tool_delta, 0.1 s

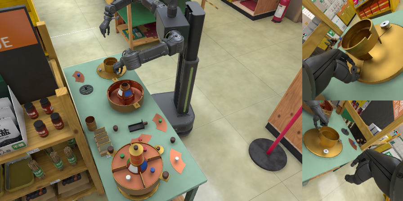R -350 997 1632, 0 100 0, -55 0 -84, 17, tips 13 19 104, 13 60 106, 6 36 62, -8 33 56, -18 33 50. L -241 1137 1336, -2 100 -2, 100 2 0, 15, tips 10 -20 105, 15 -60 105, 6 -37 60, -8 -33 55, -18 -32 49. Base. Camera 1170, 1 74 68, 100 -1 0

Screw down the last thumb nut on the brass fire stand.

R500500500t500500500i500500500m500500500l500500500 L500500500500500500490t504492498i498508499m500500500r500500500l500500500 B500500500
